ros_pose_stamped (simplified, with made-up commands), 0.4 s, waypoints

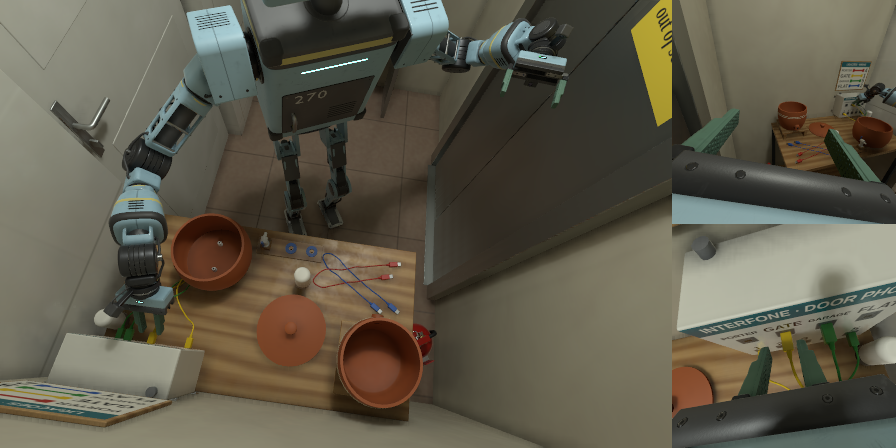R 524 -613 194, 57 -29 -77, -45 -89 0, 33. L 342 434 484, 72 -69 -7, -69 -70 -19, 110. Base. Camera 725 -266 1103, -32 19 -93, 34 94 7
right_pose: {position: {x: 0.5242, y: -0.6127, z: 0.1937}, orientation: {x: 0.915, y: -0.221, z: 0.329, w: 0.077}}
right_gripper: {position: 0.0331}
left_pose: {position: {x: 0.3422, y: 0.4343, z: 0.4835}, orientation: {x: 0.648, y: -0.337, z: 0.655, w: 0.192}}
left_gripper: {position: 0.1100}
base: {forward: 0.0000, left: 0.0000, turn_left: 0.000}

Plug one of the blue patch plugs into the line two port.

right_pose: {position: {x: 0.4927, y: -0.4835, z: 0.2157}, orientation: {x: 0.932, y: -0.123, z: 0.339, w: 0.042}}
right_gripper: {position: 0.0338}
left_pose: {position: {x: 0.3419, y: 0.4344, z: 0.4835}, orientation: {x: 0.648, y: -0.337, z: 0.655, w: 0.192}}
base: {forward: 0.0001, left: 0.0000, turn_left: 0.000}
